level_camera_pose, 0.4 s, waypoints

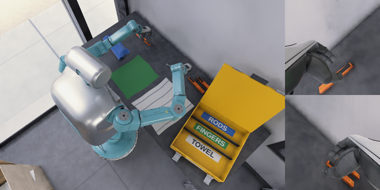R 247 1261 693, 2 100 -1, 79 0 62, 35, tips 15 22 124, 21 72 125, 4 72 125. L -24 1263 1024, 1 100 1, -75 1 -66, 38, tips 15 -21 124, 21 -73 126, 4 -73 126. Base. Camera 1339, -4 92 39, 100 4 0
R562815423502600499579500562035t500500500i500500500m500500500 L494816506501600501425501434038t500500500i500500500m500500500 B500500500

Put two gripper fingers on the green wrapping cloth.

R583822409502600497580500561036 L487823516501600501426502432038
